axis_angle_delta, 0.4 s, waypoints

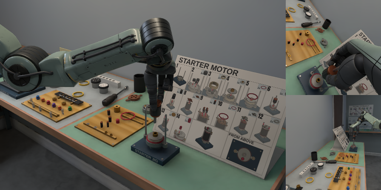R 709 111 182, -1 1 -100, 9 100 1, 24, tips 20 34 148, 31 77 149, 8 78 150, -13 52 68. Base. Camera 764 -689 580, -10 90 -42, 99 11 -1

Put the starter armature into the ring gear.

position: 0.0 -0.1 -2.9; rotation: -0.67 -0.74 0.04 0.5; gripper: 0.9; thumb: 0.1 1.8 -0.5; index: -0.1 -0.8 -0.2; middle: 0.0 -1.0 -0.3; ring: 0.0 0.0 0.0
base: 0.0 0.0 0.0
